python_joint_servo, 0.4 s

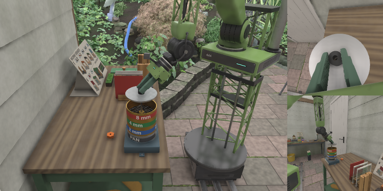R joints -8 42 133 -145 42 -4, 799 5 1059, 66 -30 -69, -41 -91 0, 25. Torso joints 816. Base. Camera 1316 622 1499, -57 -65 -50, -75 66 0
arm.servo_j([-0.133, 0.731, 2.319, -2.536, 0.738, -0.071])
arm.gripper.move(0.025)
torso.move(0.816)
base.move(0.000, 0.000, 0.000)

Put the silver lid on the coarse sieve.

arm.servo_j([-0.134, 0.781, 2.322, -2.567, 0.783, -0.027])
arm.gripper.move(0.000)
